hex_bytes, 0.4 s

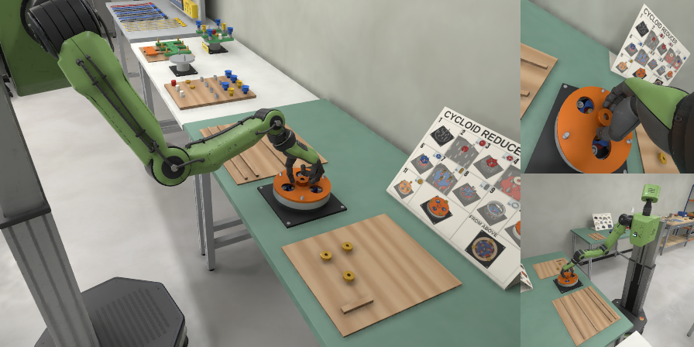R 137 652 933, 1 100 -1, 100 -1 9, 43, tips 15 18 124, 24 76 126, 6 76 125, -10 42 61. Base. Camera 1570, 1 56 83, 100 -2 0

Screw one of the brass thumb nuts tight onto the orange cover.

7FD80773C7E27F28038DB8008008008008008008008008008007F6826800800800
